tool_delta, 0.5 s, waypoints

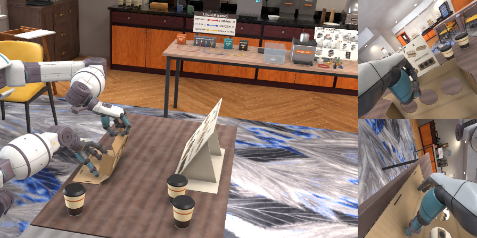R -286 898 1617, 65 76 -1, 4 -2 100, 119, tips 21 -13 152, 29 124 155, 6 130 154. L -196 767 1638, 35 94 -1, -93 35 5, 0, tips 24 -50 133, 27 -68 136, 9 -56 79. Base. Camera 921, 2 38 92, 100 -6 0

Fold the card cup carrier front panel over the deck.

R503497505504501497484t500500500i506488502m500500500 L498456533479501499501t500501500i500500500m500500500 B500500500
